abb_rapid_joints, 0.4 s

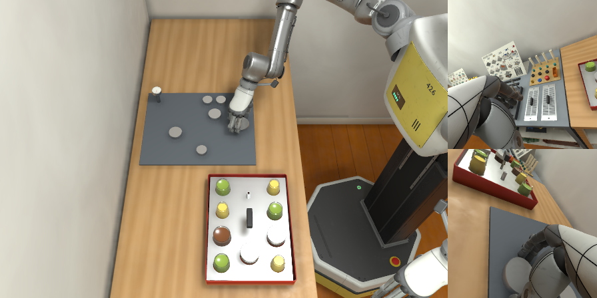R joints 44 78 -87 117 32 -20 40, 519 -306 24, -1 0 -100, 73 68 0, 63, tips 12 11 134, 26 89 135, 7 91 135, -11 43 71. L joints 66 131 -65 133 -91 51 -133, 384 448 362, 0 0 -100, -95 -30 0, 104, tips 9 10 133, 25 -112 135, 6 -113 135, -11 -113 131. Torso joints 791. Base. Camera 809 595 1268, -13 -54 -83, -97 24 0
T_ROB_R: MoveAbsJ [43.6,77.6,-86.5,117.5,31.8,-20.4,40.4], vmax, fine, tool0;
T_ROB_R: g_MoveTo 62.7;
T_ROB_R: Set_thumb [12.1,11.1,133.6];
T_ROB_R: Set_index [26.1,89.3,135.3];
T_ROB_R: Set_middle [6.8,90.8,135.2];
T_ROB_R: Set_ring [-10.7,43.2,71.3];
T_ROB_L: MoveAbsJ [66.1,131.2,-65.2,132.7,-91.3,51.5,-132.9], vmax, fine, tool0;
T_ROB_L: g_MoveTo 103.7;
T_ROB_L: Set_thumb [8.8,9.9,133.1];
T_ROB_L: Set_index [24.9,-112.5,134.8];
T_ROB_L: Set_middle [6.5,-112.6,135.3];
T_ROB_L: Set_ring [-11.4,-113.2,131.3];
Set_torso [791.5];
Set_base [0.0,0.0,0.0];

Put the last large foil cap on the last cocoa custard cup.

T_ROB_R: MoveAbsJ [43.4,77.6,-86.4,117.5,31.6,-20.5,40.5], vmax, fine, tool0;
T_ROB_R: g_MoveTo 52.5;
T_ROB_R: Set_thumb [12.7,13.3,133.6];
T_ROB_R: Set_index [25.1,86.0,135.3];
T_ROB_R: Set_middle [6.8,81.9,135.3];
T_ROB_R: Set_ring [-10.8,43.4,70.6];
